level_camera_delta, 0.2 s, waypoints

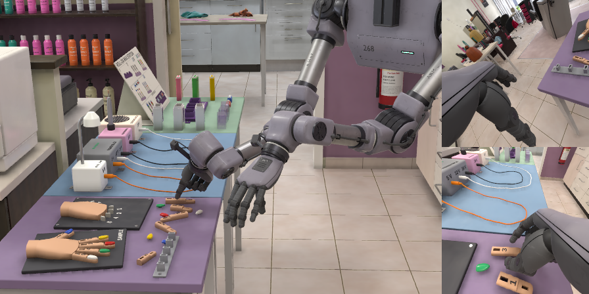R -131 702 1805, -50 86 7, 31 10 95, 16, tips 15 24 124, 22 68 126, 5 44 74, -11 40 67, -27 38 60. L 44 600 1398, -13 99 -7, 63 14 77, 96, tips 15 12 123, 26 -105 124, 5 -106 125, -16 -106 122, -40 -102 103. Base. Camera 739, -1 30 95, 100 2 0

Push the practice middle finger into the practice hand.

R500505502499501499501t500499500i500500500m500500499r500500500l500500500 L500500500i500500500m500500500 B500500500
